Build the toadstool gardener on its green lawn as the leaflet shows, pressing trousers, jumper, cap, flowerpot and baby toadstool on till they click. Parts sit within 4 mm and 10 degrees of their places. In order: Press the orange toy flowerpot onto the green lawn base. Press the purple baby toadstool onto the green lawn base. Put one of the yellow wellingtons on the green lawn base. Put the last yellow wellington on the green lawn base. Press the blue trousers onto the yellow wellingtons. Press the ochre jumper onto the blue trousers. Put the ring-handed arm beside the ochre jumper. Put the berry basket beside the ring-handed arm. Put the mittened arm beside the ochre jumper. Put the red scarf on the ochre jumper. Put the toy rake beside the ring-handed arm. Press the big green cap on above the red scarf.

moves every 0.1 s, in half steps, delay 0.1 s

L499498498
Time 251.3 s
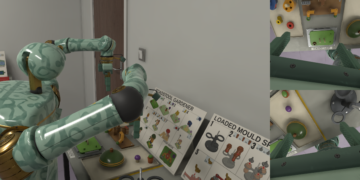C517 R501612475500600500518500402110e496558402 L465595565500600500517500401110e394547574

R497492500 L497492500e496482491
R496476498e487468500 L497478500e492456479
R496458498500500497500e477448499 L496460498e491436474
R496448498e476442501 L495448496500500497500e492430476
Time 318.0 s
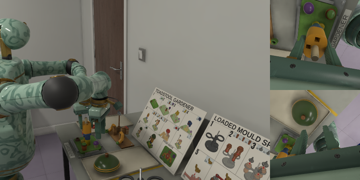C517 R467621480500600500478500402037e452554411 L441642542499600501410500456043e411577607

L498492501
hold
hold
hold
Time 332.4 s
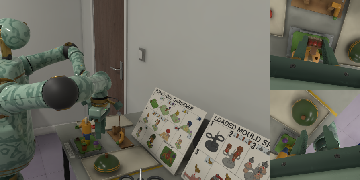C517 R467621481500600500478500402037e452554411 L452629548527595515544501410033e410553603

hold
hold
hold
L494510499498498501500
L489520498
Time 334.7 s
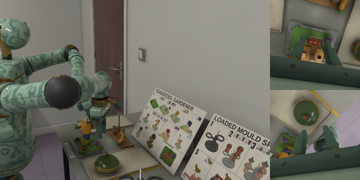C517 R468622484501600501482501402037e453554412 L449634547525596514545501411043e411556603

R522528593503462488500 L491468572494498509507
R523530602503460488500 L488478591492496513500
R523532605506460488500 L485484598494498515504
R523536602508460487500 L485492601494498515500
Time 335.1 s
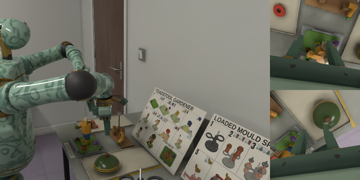C517 R474629506509600504512503401037e463555434 L446627564516598509546501411056e399554618

R522538601509460488497 L484500599494496515504
R522540601507460490500 L484518596494496515500
R521544599507460490500 L487538590492498513500
R523546598509462488500 L490562570494498509500
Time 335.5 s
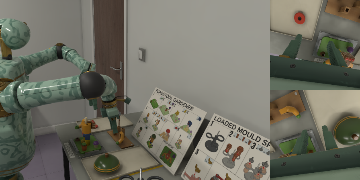C517 R478637525513598511537505407034e466559447 L443629582507600504548500412060e389557627

R521544592510464490500 L492580553496498508500
R513542565507474492500 L492588543498498507500
R507536537505484496500 L494586539499498506500
R504522515 L495572526500498503500
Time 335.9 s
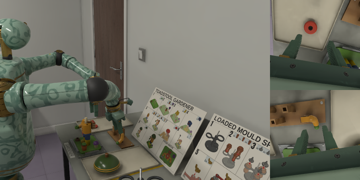C517 R481646541515597519557507418034e467567462 L442646594501600501549500413060e385568632

L497552512
L498526504500500500500
hold
hold
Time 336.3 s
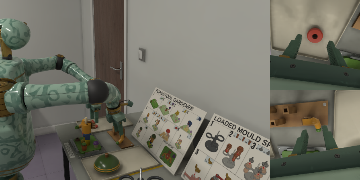C517 R482648542515597520558508419034e467569463 L441656597499600500549501413060e384575633

hold
R500518497500500497500
R500536497
R499548498
R500550500
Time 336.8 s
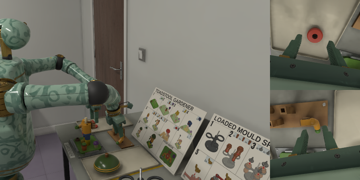C517 R482652542516597520558507419034e467571464 L441656596499600500549501413060e384575633

R499548498
R499538498
R500524500
R498512501
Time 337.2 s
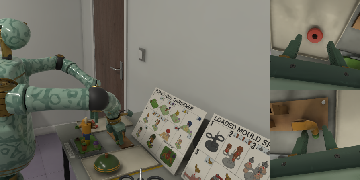C517 R482661542516597520558507419034e467577465 L441656596499600500549501413060e384575633

R499504498
hold
hold
R500498500500500500466
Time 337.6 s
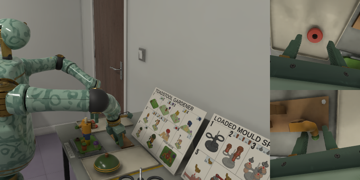C517 R482663541516597520558507419034e467578465 L441656597499600500549501413060e384575633

hold
hold
hold
hold
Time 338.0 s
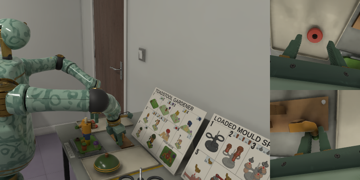C517 R482663541516597520558507419017e467578465 L441656596499600500549501413060e384575633

hold
R499470498
R499438496
R494408495
R489392496500500500500
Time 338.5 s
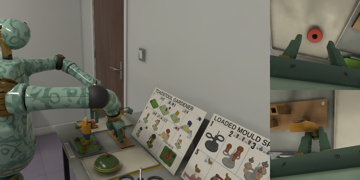C517 R482655541516597520558507419017e467574464 L441656597499600500549501413060e384575633

R485386496
R479388495497500500500
R463396490
R440414482496500501500
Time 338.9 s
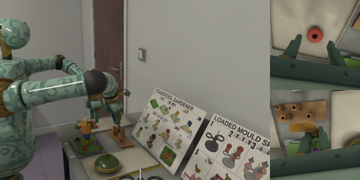C517 R479632540517596520558506419017e466560460 L441656596499600500549501413060e384575633

R415444473494500499500
R399474465493500498500
R390498459493500498500
R391514461493500500500
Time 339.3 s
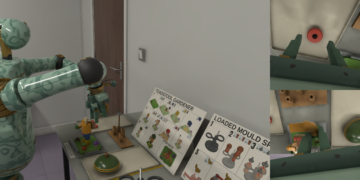C517 R458622533519597516558502419017e463548456 L441656596499600500549501413060e384575633

R407544469493500500500
R428568476
R455572483497498500500
R476560491 L500500500
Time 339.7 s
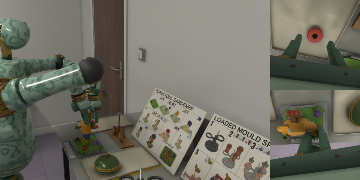C517 R443633528520597513559499419017e464552462 L441656597499600500549501413060e384575633

R489536496
hold
hold
hold
R497510502501504502500
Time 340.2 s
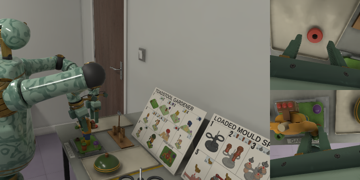C517 R442638527519597513559499419017e464554463 L441656597499600500549501413060e384575633

R495522504504506502500
R497524502
R499520498500502500500
R499520498
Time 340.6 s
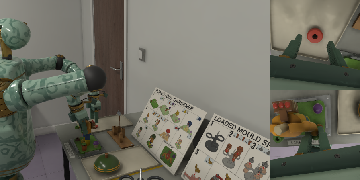C517 R441643528519597514557500418017e465558465 L441656597499600500549501413060e384575633

R499520498500500500500
R500512500
R500504500
hold
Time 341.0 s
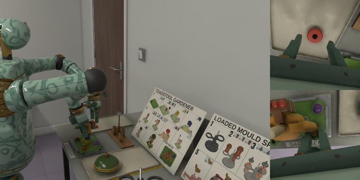C517 R441646528519597514557500418017e465560465 L441656597499600500549501413060e384575633

hold
R499498498500500500510
hold
hold
hold
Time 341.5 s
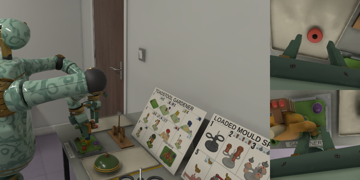C517 R441645528519597514557501418027e465560465 L441656597499600500549501413060e384575633

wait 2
R500474500 L499518498502500499500
R500446497 L496538498
R504424489498504501500 L496544498502500499500
R514416475498506504500 L499538498
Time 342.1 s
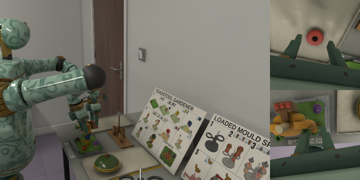C517 R442638527519597513556500417027e465556464 L441661596500600501549501413060e385577632

R530432446498512507500 L500526500
R542458422494518509500 L499512498500500500460
R549472409493522510500 L499504498500500500460
R549476409494522512500 L499500498500500500460
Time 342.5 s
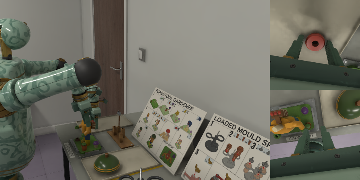C517 R448626515515598509548501412027e463548448 L441666596500600501549501413043e386581632

R545482417494520512500 L500500500502500499490
R540488426493518510500 L500500500502500499490
R537492433493516508500 L500500500500500500490
R537492435496516508500
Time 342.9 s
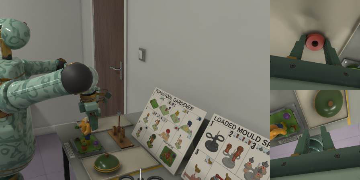C517 R457622499508600504535501406027e459548428 L441666596500600502549501413043e386581632

R537494433496518508500
R536496434496516508500
R530498443496514508500
R524498455495512506500
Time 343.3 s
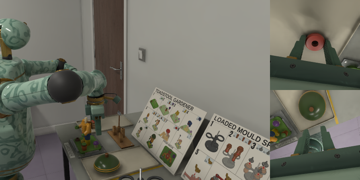C517 R465621484501600501523501403027e453551413 L441666596500600502549501413043e386581632

R515498474
R506498491498502501500
hold
hold
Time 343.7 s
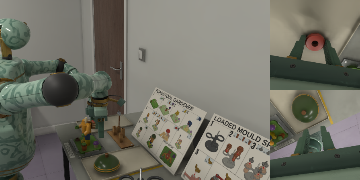C517 R468621481500600500520500402027e452552411 L441666596500600501549501413043e386581632

R499500498 L499472498
L499440496
L500410483
L497396470
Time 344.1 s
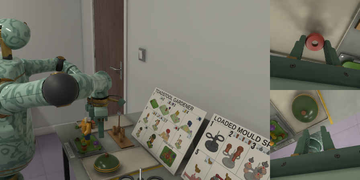C517 R468621481500600500520500402027e452552411 L441658596500600502549501413043e385577632

L498388464500502500500
L499390461
L499394456
L498402444500502503500
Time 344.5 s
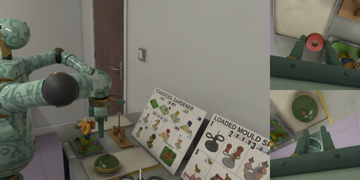C517 R468621481500600500520500402027e452552411 L441635588501600502549501413043e385565632

L499430421
L499458398498502501500
L498486387498502501500
L497500385498504501500
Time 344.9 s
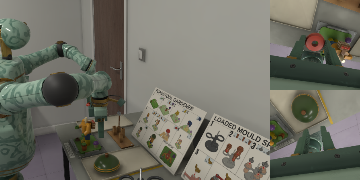C517 R468621481500600500520500402027e452552411 L441622571500600502548501412043e392554624

L497500382
L498496387499504498500
L499500414
L498506447
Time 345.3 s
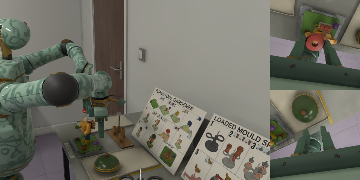C517 R468621480500600500520500402027e452552411 L441623546500600502545502411043e407549606

L499506476
L500502493
hold
hold
L500512500
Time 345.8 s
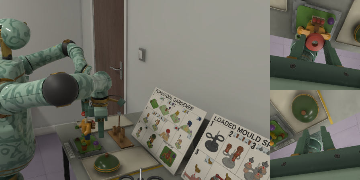C517 R468621481500600500520500402027e452552411 L441624543501600501545501411043e408549604

L500522500
L500524500
L500518500500500500500
L499520498
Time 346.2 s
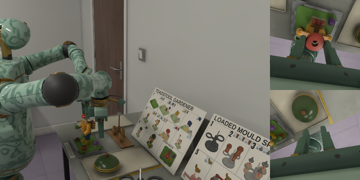C517 R468621481500600500520500402027e452552411 L441627543500600502545501411043e409552604

L499526498
L500526500
L498522501e504522505
L498512501
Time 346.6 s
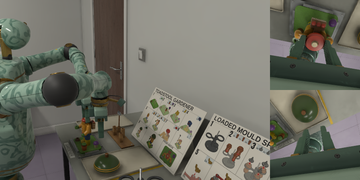C517 R468621481500600500520500402027e452552411 L441632542500600502545501411043e410555603

hold
hold
L500502500500500500510
hold
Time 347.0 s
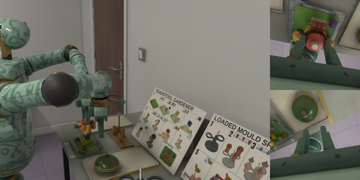C517 R467621481500600500520500402027e452552411 L441634543500600502545501411043e411557604

hold
hold
hold
hold
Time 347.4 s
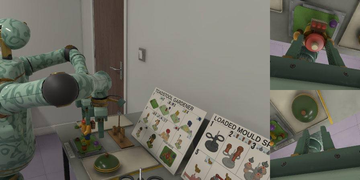C517 R468621481500600500520500402027e452552411 L441634543500600501545501411053e411557604

L498474501
L504450505
L522448523
L543462545498500501500
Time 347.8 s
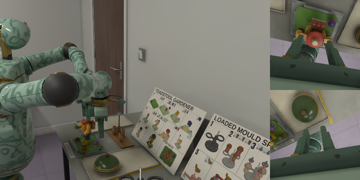C517 R468621481500600500520500402027e452552411 L442628543501600501545501411053e409554604

L560478565
L569490573
L574498577501500502500
L576502576
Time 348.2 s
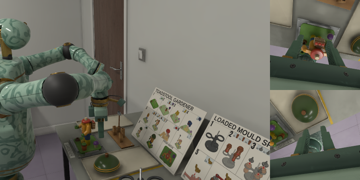C517 R468621481500600500520500402027e452552411 L455623557499600500545501411053e407554609

L573508575500500500500
L573512575
L573516575500502500500
L568518569
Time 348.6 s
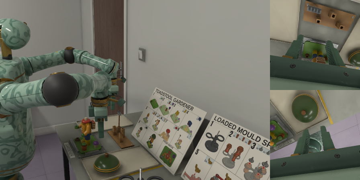C517 R467621481500600500520500402027e452552411 L472626575498600500545501411053e410562607

L549524549500500500500
L527526527
L510518510
hold
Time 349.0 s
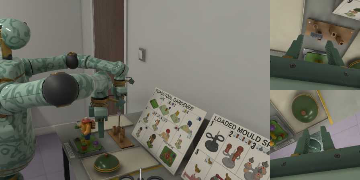C517 R468621481500600500520500402027e452552411 L479630582497600499545501411053e412567604

hold
hold
L501518494502502499500
L501536492504502499500
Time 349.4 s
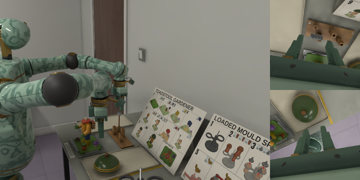C517 R468621481500600500520500402027e452552411 L480630582498600500545501411053e412567604

L500542493503502500500
L500536497
L500524500
L500512500
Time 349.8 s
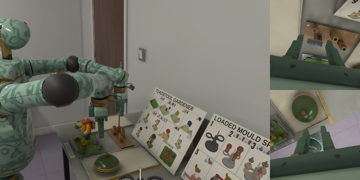C517 R468621481500600500520500402027e452552411 L480639581497600501543502410053e413572603

L500504500
hold
hold
L497498500500500500460
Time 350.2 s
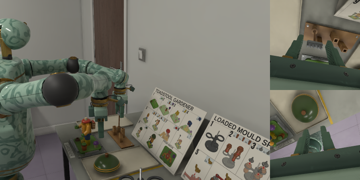C517 R468621481500600500520500402027e452552411 L480640581498600501543502410053e413573603

L497498500500500500460
L500498500500500500462
L500498500
hold
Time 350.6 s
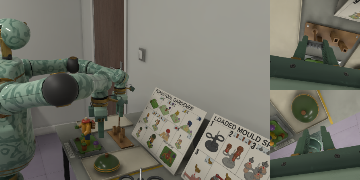C517 R468621481500600500520500402027e452552411 L480640581497600501543502410033e413573603

hold
L500474500
L500446500
L500418497
L498402497
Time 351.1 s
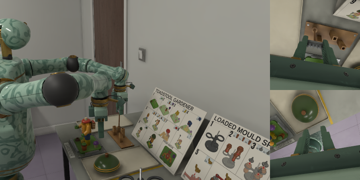C517 R468621481500600500520500402027e452552411 L480633581498600501543502410033e413568603

L491392494
L481394491
L469400485500500500500
L457408479
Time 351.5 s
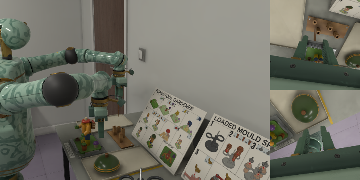C517 R468621481500600500520500402027e452552411 L479613580498600501544502410033e411558603

L437428469500500500500
L419452458500500500500
L408476453
L403488450
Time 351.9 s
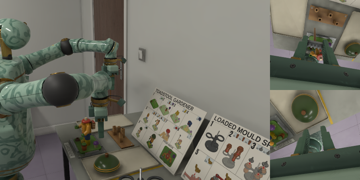C517 R468621481500600500520500402027e452552411 L464598572500600502544502410033e402545610

L402498448498500501500
L402502448500500500500
L403510450
L407522452498498501500
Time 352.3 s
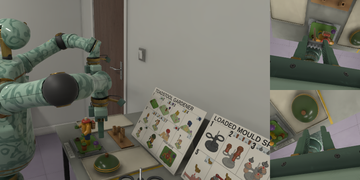C517 R468621481500600500520500402027e452552411 L444597562501600502544502410033e394539615

L422546458
L439568468498500501500
L462568479
L479554488
